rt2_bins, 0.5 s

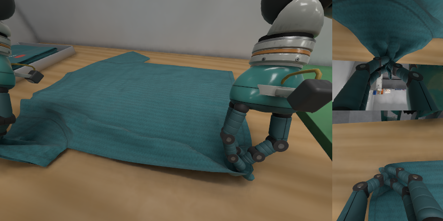R 315 -49 49, -49 -11 -87, -21 98 0, 0, tips 0 -5 145, 12 8 147, -12 -6 143. L 153 377 66, -60 -12 -79, 20 -98 0, 0, tips 0 8 146, 12 -4 148, -12 -5 147. Base. Head 25 45. Camera 182 34 249, 64 30 -71, 42 -91 0

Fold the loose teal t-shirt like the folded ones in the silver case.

0 136 129 135 128 128 128 254 128 128 128 128 128 128 128 128 128 143 131 143 128 128 128 255 128 128 128 128 128 128 128 128 128 128 128 128 128 128
